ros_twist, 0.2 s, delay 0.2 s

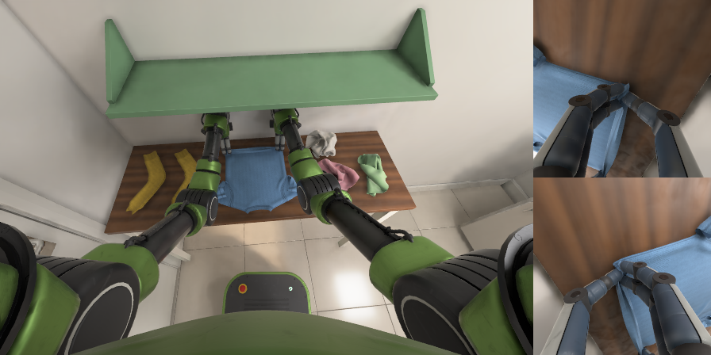R 696 -59 828, -26 -2 -97, -96 6 26, 0, tips 0 -8 145, 12 6 147, -12 3 147. L 676 182 827, -26 -2 -97, 94 22 -25, 0, tips 0 8 145, 12 -6 147, -12 -5 147. Base. Camera 104 1 1531, 52 0 -85, 0 -100 0

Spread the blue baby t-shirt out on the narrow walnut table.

right_twist: {linear: {x: 0.011, y: 0.002, z: -0.001}, angular: {x: 0.01, y: -0.07, z: 0.00}}
right_gripper: {position: 0.000}
right_thumb: {thumb_x: 0.000, thumb_y: -0.116, thumb_z: 0.047}
right_index: {index_x: 0.000, index_y: 0.109, index_z: 0.035}
right_middle: {middle_x: 0.000, middle_y: 0.110, middle_z: 0.035}
left_twist: {linear: {x: 0.010, y: 0.001, z: 0.003}, angular: {x: 0.00, y: -0.07, z: 0.00}}
left_gripper: {position: 0.000}
left_thumb: {thumb_x: 0.000, thumb_y: 0.114, thumb_z: 0.047}
left_index: {index_x: 0.000, index_y: -0.110, index_z: 0.037}
left_middle: {middle_x: 0.000, middle_y: -0.109, middle_z: 0.037}
cmd_vel: {linear: {x: 0.000, y: 0.000}, angular: {z: 0.00}}
